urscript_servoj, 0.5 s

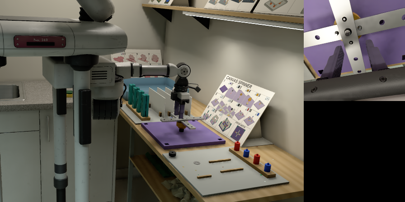R joints -75 98 87 95 82 92 -14, 716 241 114, 0 1 -100, -11 -99 -1, 42. Torso joints 688. Base. Camera -192 -1187 644, 45 85 -27, 89 -45 6
servoj([-1.3040, 1.7052, 1.5183, 1.6602, 1.4383, 1.6138, -0.2503])
rq_move(158)
set_torso([0.688])
set_base([0.000, 0.000, 0.0000])

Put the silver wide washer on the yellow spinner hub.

servoj([-1.2670, 1.7428, 1.4832, 1.9038, 1.3836, 1.6014, -0.5343])
rq_move(151)
